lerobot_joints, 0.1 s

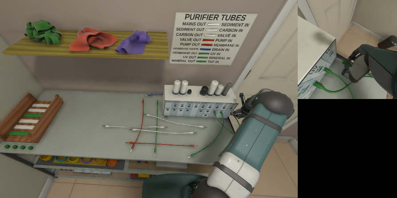R joints 40 60 76 26 59, 584 -395 926, 30 42 -85, 0 -90 -44, 0, tips 18 37 105, 18 59 107, 6 45 62. Torso joints 759. Base. Head 2 48. Camera 19 176 1710, 67 2 -74, 4 -100 0
{"j1.pos": 40.2, "j2.pos": 60.2, "j3.pos": 75.8, "j4.pos": 25.9, "j5.pos": 59.2, "grip.pos": 0, "thumb_x.pos": 17.9, "thumb_y.pos": 37.1, "thumb_z.pos": 105.1, "index_x.pos": 18.4, "index_y.pos": 58.8, "index_z.pos": 106.7, "middle_x.pos": 6.5, "middle_y.pos": 44.8, "middle_z.pos": 62.4, "t1.pos": 759.4, "forward.pos": 0.0, "left.pos": 0.0, "turn_left.pos": 0.0, "pan.pos": 2.0, "tilt.pos": 48.0}

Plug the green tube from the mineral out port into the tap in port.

{"j1.pos": 40.1, "j2.pos": 60.4, "j3.pos": 75.0, "j4.pos": 26.4, "j5.pos": 59.3, "grip.pos": 0, "thumb_x.pos": 20.1, "thumb_y.pos": 55.2, "thumb_z.pos": 93.7, "index_x.pos": 22.5, "index_y.pos": 40.6, "index_z.pos": 95.3, "middle_x.pos": 6.5, "middle_y.pos": 44.8, "middle_z.pos": 62.3, "t1.pos": 759.4, "forward.pos": 0.0, "left.pos": 0.0, "turn_left.pos": 0.0, "pan.pos": 2.0, "tilt.pos": 48.0}
